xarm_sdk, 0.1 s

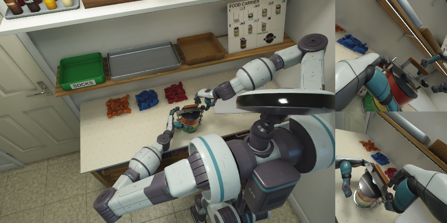R 519 -10 1030, -1 0 -100, 91 42 -1, 45, tips 21 25 153, 34 90 155, 9 90 154. L 517 106 937, 20 -95 -26, -98 -20 0, 119, tips 24 28 145, 30 -147 142, 6 -143 146. Base. Camera -160 389 2036, 56 -14 -81, -27 -96 -2
right.set_servo_cartesian([518.7, -10.4, 1030.5, -179.6, 0.0, 114.9])
right.set_gripper_position(319)
right.move_thumb(21.0, 25.2, 153.3)
right.move_index(33.6, 90.1, 154.8)
right.move_middle(9.1, 90.4, 154.3)
left.set_servo_cartesian([516.7, 106.1, 936.7, -179.4, -75.1, -78.9])
left.set_gripper_position(850)
left.move_thumb(24.0, 28.2, 144.9)
left.move_index(29.9, -147.2, 142.1)
left.move_middle(6.1, -143.1, 146.5)
base.move(0.0, 0.0, 0.0)

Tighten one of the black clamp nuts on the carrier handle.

right.set_servo_cartesian([518.9, -10.3, 1030.5, -179.6, 0.1, 115.0])
right.set_gripper_position(322)
right.move_thumb(20.7, 24.9, 153.6)
right.move_index(33.6, 89.6, 154.7)
right.move_middle(9.2, 89.8, 154.2)
left.set_servo_cartesian([516.7, 106.1, 936.6, -179.4, -75.0, -78.8])
left.move_thumb(22.7, 28.0, 144.1)
left.move_index(29.9, -144.2, 144.1)
left.move_middle(6.2, -143.7, 146.4)
